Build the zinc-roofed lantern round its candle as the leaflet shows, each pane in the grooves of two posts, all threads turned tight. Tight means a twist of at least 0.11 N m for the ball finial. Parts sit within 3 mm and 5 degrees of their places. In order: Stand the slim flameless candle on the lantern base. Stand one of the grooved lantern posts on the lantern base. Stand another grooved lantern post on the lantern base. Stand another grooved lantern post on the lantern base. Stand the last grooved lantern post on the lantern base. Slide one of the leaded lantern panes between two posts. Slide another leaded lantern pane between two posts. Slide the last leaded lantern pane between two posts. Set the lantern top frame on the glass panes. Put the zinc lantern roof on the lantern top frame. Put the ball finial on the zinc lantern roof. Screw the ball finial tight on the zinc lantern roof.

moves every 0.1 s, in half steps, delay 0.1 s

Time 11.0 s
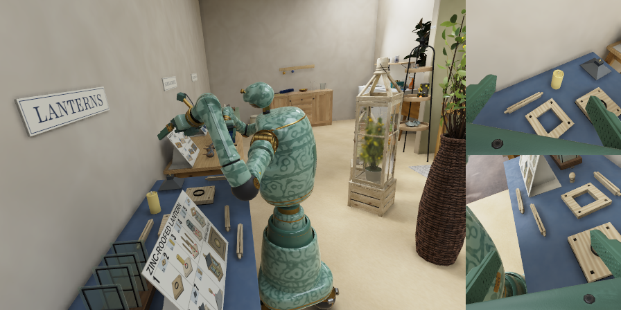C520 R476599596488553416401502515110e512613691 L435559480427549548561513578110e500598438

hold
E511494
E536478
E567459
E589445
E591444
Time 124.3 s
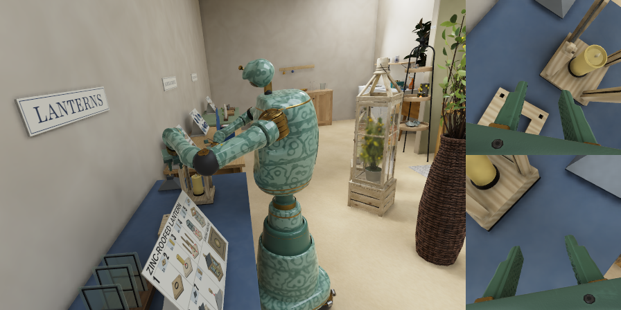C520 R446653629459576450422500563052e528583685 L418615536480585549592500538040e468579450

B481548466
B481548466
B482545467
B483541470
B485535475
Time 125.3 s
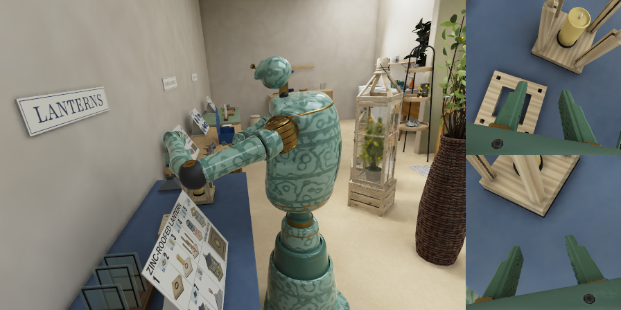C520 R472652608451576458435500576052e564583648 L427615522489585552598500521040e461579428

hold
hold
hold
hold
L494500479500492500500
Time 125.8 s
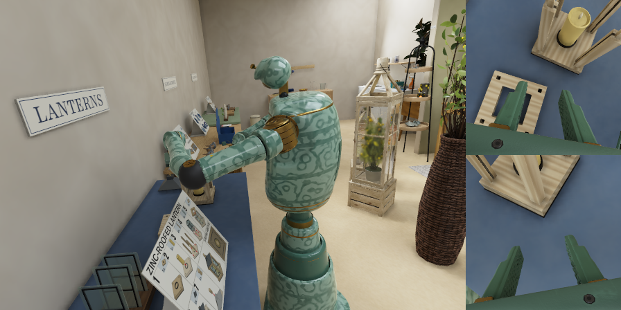C520 R472653608451576458435500576052e563583648 L427615522489585552598500521040e461579428

L485500452500484500500
L476502423500474500500
L471504406500468500500
L468504396500464500500
L467502394500462500500
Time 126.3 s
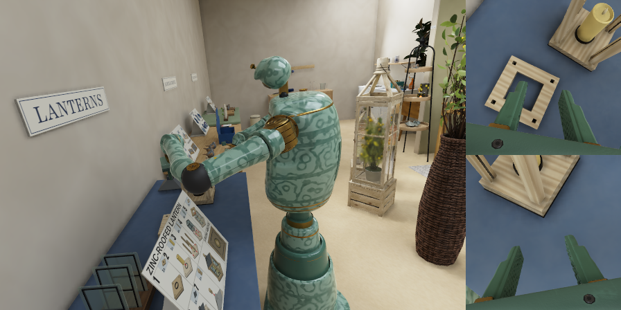C520 R472653608451576458435500576052e563583648 L422616508481585550593499537040e466578417

L467504392500462500500
L467504390500462500500
L466506388500462498500
L467504390500462500500
L469504390500462500500
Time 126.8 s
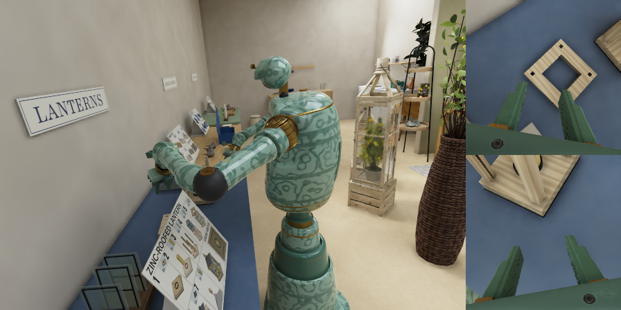C520 R472653608451576458435500576052e563583648 L413617479466585540575499566040e478576401

L469504390498462500500
L468504388498462500500
L470504387500460500500
L470504387500460498500
L471502389500460500500
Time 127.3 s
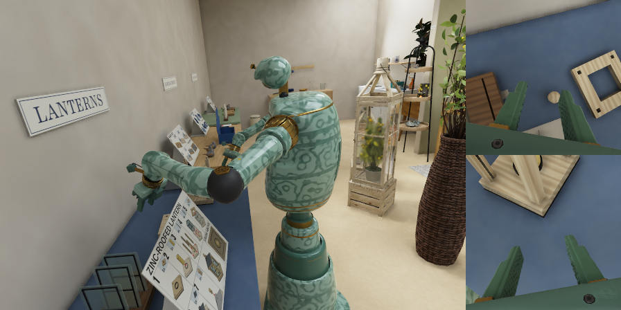C520 R472653608451576458435500576052e563583648 L405618450454585526548499588040e488573392

L471504389500462500500
L473504389498462500500
L475502391498462500500
L476502399500464500500
L480502420500472500500
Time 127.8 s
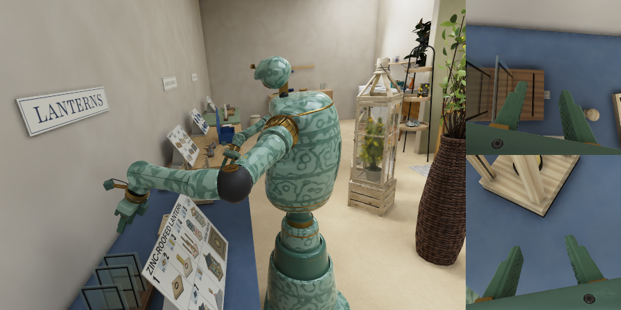C520 R472653608451576458435500576052e563583648 L397619421448585508515499599040e493571389

L486502446498480500500
L495500472498490500500
hold
hold
L500500500
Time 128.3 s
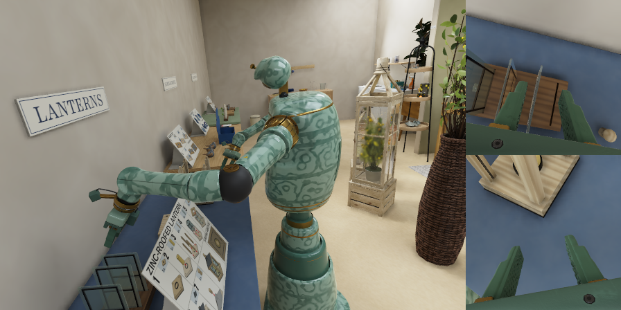C520 R472653608451576458435500576052e563583648 L394620408448585500500500600040e493571389

L500504500
L498516500
L498530500
L498540500
L500544500
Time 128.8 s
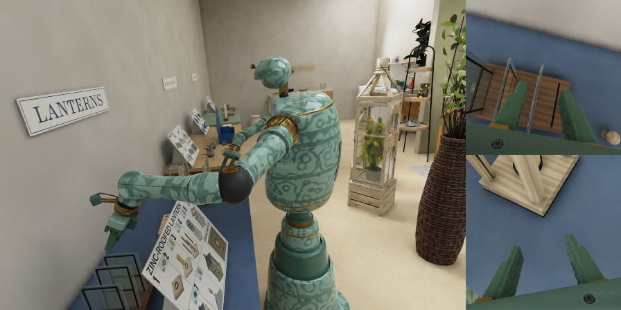C520 R472653608451576458435500576052e563583648 L394625408448585500500500600040e492572389

L500542500
L500538500
L500532500
L500528502
L500516502
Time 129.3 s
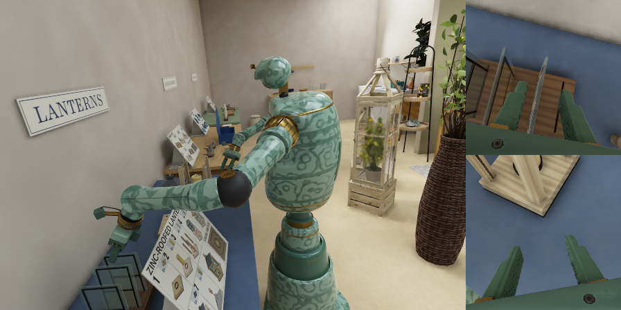C520 R472653608451576458435500576052e563583648 L394634408448585500500500600040e492575390

hold
hold
L502498500500500500460
hold
hold
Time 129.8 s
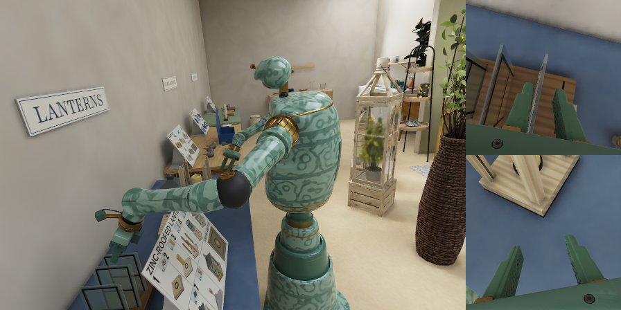C520 R472653608451576458435500576052e563583648 L394636408448585500500500600010e491576390

hold
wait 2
L502476500
L502450500
L503424508
L505414519
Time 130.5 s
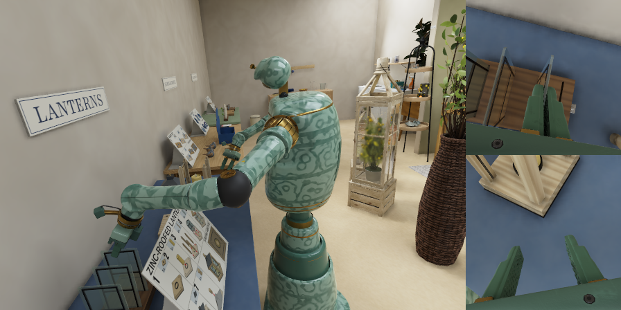C520 R472653608451576458435500576052e563583648 L394631408448585500500500600003e492574390

L513422549
L518440578e490484504
L521454600
L524462605
L527468607
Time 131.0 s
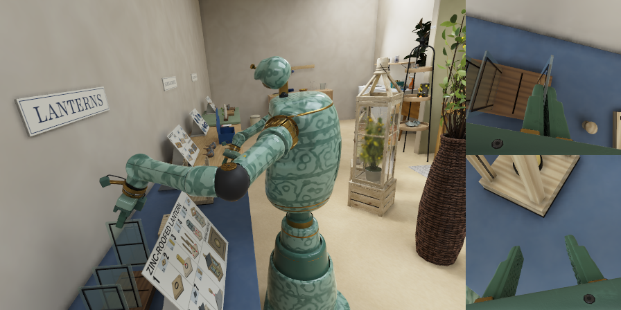C520 R472653608451576458435500576052e563583648 L397614423448585500500500600003e490570390

L525470609
L525468609
L525468607
L525468607
L527468607
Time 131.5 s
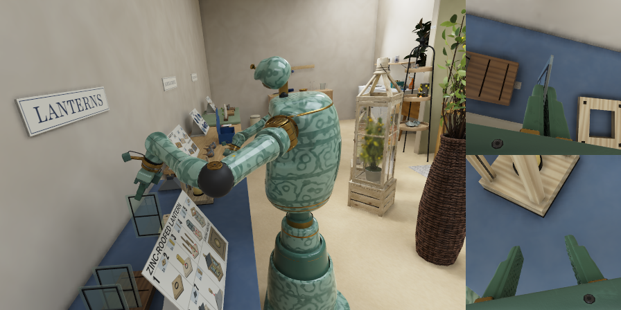C520 R472653608451576458435500576052e563583648 L404606451448585500500500600003e480571398

L527468607
L527468607e447468566
L525470607e449448570
L524468605e455436571
L526468605500500500500e460438576
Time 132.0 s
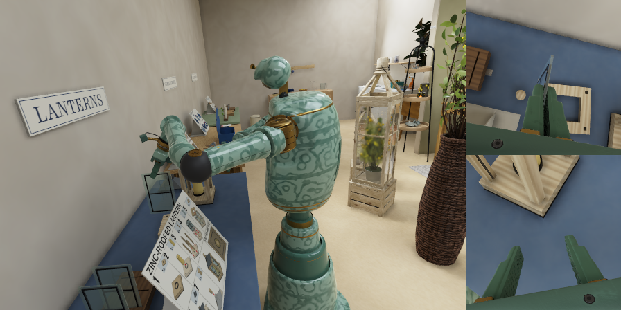C520 R472653608451576458435500576052e563583648 L410598479448585500500500600003e466564414

L526466605e466434585
L527468607e471444590
L526468605e478452593
L526468605e484454596
L526466605e493456599
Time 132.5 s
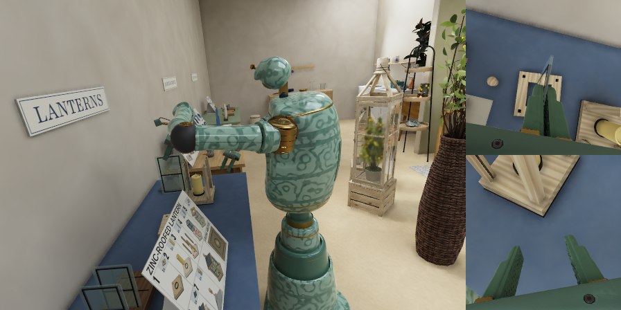C520 R472653608451576458435500576052e563583648 L417590507448586500500500600003e458549436

L527468607500500502500e497466602
L527470607e504474605
L527466607e511478608
L526470603
L525470595500502500500
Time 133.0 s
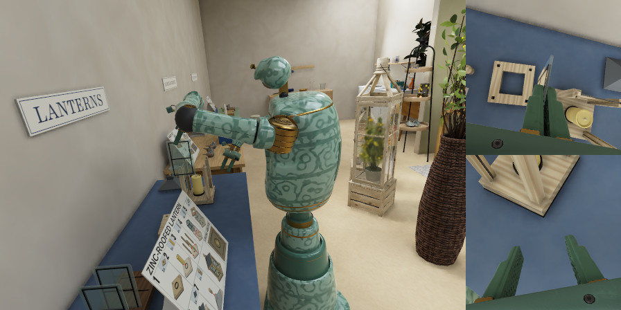C520 R472653608451576458435500576052e563583648 L423582535448585499499500600003e458540464

L523474585
L519478574
L515482560
L508488533
hold
